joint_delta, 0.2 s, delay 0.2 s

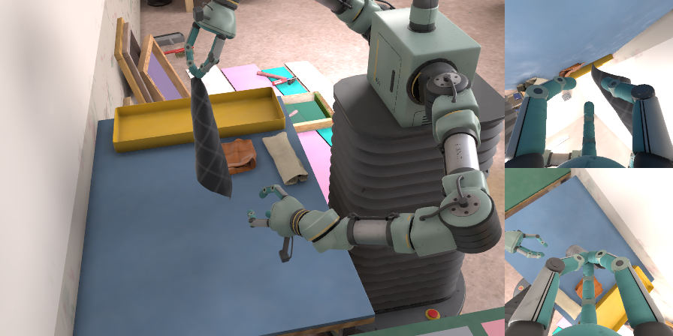R joints 125 -1 -92 59 -104 91 -76, 597 115 430, 48 28 -83, 41 -91 -7, 0, tips 0 -7 147, 7 1 146, -9 5 147. L joints 78 75 -102 109 -26 27 -9, 490 240 106, 43 -82 -38, 88 47 0, 44, tips 0 30 147, 26 -15 147, -26 -15 146. Torso joints 310. Base. Camera 619 1151 961, -10 -78 -62, -98 16 -5

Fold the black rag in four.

R500500500500500500500509t500516490i481493488m523488485 L500500500500500500500501t500500500i500500500m500500500 B500500500
